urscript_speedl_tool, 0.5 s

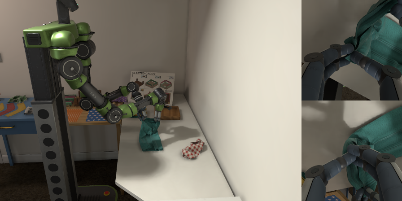R 47 799 1579, -11 99 6, -24 3 -97, 0, tips 0 -2 140, 12 1 143, -12 7 145. L -60 793 1581, 11 99 7, 56 0 -83, 0, tips 0 6 141, 12 -5 144, -12 -8 144. Base. Camera 914, 0 38 92, 100 0 0

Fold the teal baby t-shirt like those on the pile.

speedl(in_tool([0.023, 0.082, -0.037, 0.16, -0.06, -0.03]), a=5) # right
rq_move(255) # right
set_thumb([0.000, 0.000, 0.000]) # right
set_index([0.000, 0.000, 0.000]) # right
set_middle([0.000, 0.000, 0.000]) # right
speedl(in_tool([-0.042, 0.079, -0.037, 0.05, 0.06, 0.01]), a=5) # left
rq_move(255) # left
set_thumb([0.000, 0.000, 0.000]) # left
set_index([0.000, 0.000, 0.000]) # left
set_middle([0.000, 0.000, 0.000]) # left
set_base([0.000, 0.000, 0.000])
